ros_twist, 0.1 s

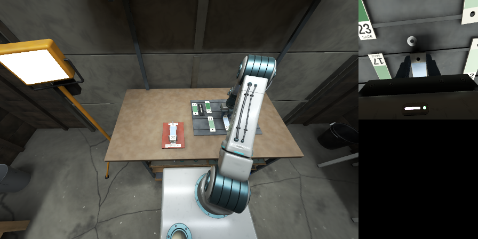R 564 -206 43, 0 0 -100, -1 -100 0, 35. Base. Camera -3 148 795, 59 -2 -81, -3 -100 0

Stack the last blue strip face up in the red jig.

twist: {linear: {x: -0.034, y: 0.146, z: 0.109}, angular: {x: 0.05, y: 0.04, z: 0.00}}
gripper: {position: 0.029}
cmd_vel: {linear: {x: 0.000, y: 0.000}, angular: {z: 0.00}}
